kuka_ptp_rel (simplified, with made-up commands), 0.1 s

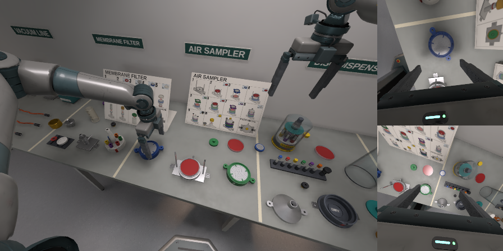R joints 114 47 -99 97 -73 97 -131, 605 -301 368, 0 0 -100, 0 -100 0, 128. L joints 98 41 -116 116 87 -69 155, 529 204 107, 0 -1 -100, 99 -17 0, 128. Torso joints 740. Base. Camera 136 8 665, 68 7 -73, 11 -99 0

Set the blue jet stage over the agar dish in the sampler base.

L: PTP_REL {A1 -1.00, A2 0.60, A3 -0.30, A4 -1.13, A5 -0.67, A6 0.67, A7 0.10}
